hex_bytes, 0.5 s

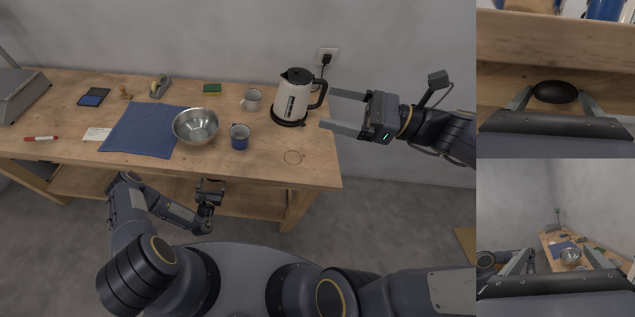R 199 304 344, -91 7 41, 42 5 91, 110. L -113 836 455, 13 9 99, 99 0 -13, 92. Camera 883, 0 83 56, 100 0 0

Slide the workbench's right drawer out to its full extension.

8007FC7FE8008008000007BD7FE53B800800800418
